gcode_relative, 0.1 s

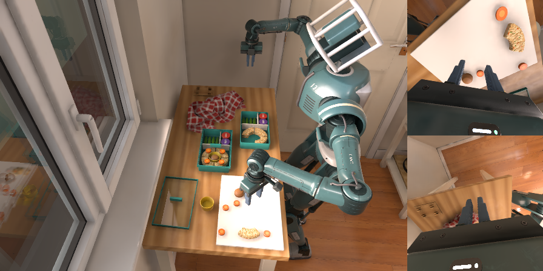R 359 -401 153, -1 0 -100, -100 1 1, 13. L 347 418 84, 0 1 -100, 72 69 1, 46. Base. Camera 438 1136 1099, 9 -71 -70, -100 -10 -3

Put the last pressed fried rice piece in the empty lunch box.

T2 G91 G1 X2.7 Y22.4 Z-0.5 A-0.2 B0.0 C9.6 S45.8
